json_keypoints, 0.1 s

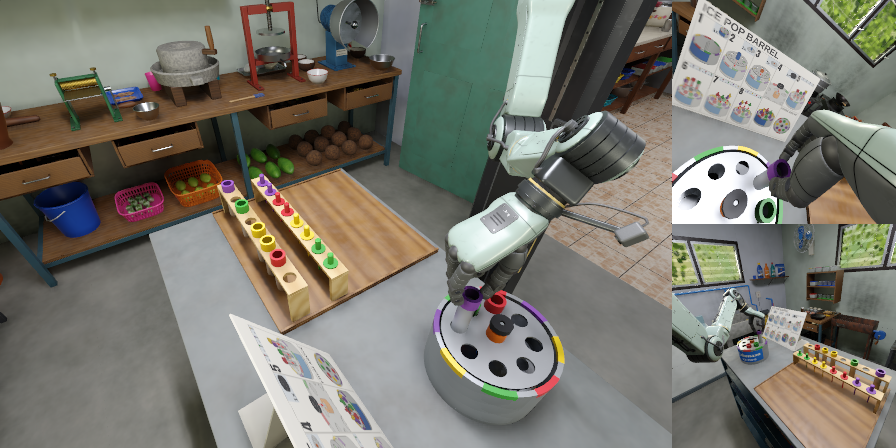R 503 382 211, -3 0 -100, 98 -22 -3, 16, tips 20 31 148, 20 78 150, 9 54 76, -14 52 67. Camera 840 594 648, -32 -69 -65, -90 43 0
{"arm": {"points": [506.1, 381.3, 331.2, 485.5, 385.4, 211.7, 520.6, 377.6, 210.8], "thumb": [19.9, 30.6, 148.3], "index": [20.4, 77.5, 150.3], "middle": [8.5, 53.7, 76.1], "ring": [-14.2, 52.1, 67.2]}}

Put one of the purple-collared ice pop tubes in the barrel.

{"arm": {"points": [506.3, 381.5, 322.1, 493.0, 383.9, 202.4, 513.1, 379.4, 201.8], "thumb": [20.9, 41.0, 145.9], "index": [22.4, 66.9, 147.4], "middle": [8.5, 53.8, 76.1], "ring": [-14.3, 52.1, 67.2]}}
